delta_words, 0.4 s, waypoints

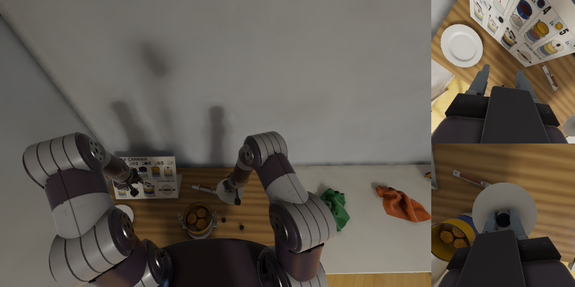R 81 741 406, -9 95 31, 96 -1 29, 30. L -405 645 373, -16 95 26, 85 0 53, 59. Base. Camera 958, 0 70 72, 100 0 0

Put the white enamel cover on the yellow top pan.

R left 33 up 35 near 77 tipnear 1 ccw 9 close 30 L right 0 tipaway 0 B500500500
